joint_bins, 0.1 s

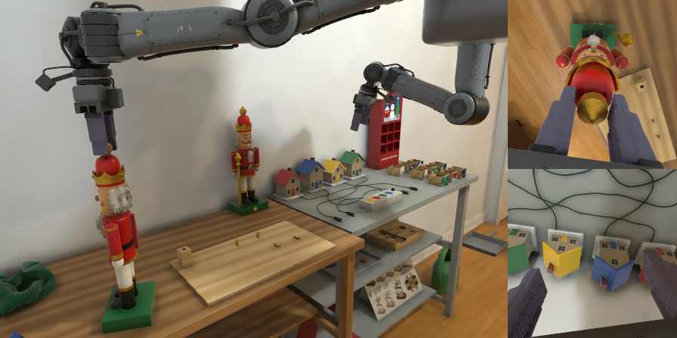R joints -8 -11 20 125 -36 -99 10, 398 -299 308, 27 -8 -96, -4 99 -9, 94. L joints 57 41 27 27 -52 -94 -135, 529 686 392, 0 0 -100, 65 -76 0, 33. Torso joints 783. Base. Camera -140 1022 520, 62 -74 -27, -78 -63 -5

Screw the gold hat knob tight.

128 128 128 128 128 128 128 255 122 123 134 139 143 122 155 90 128 128 128 128
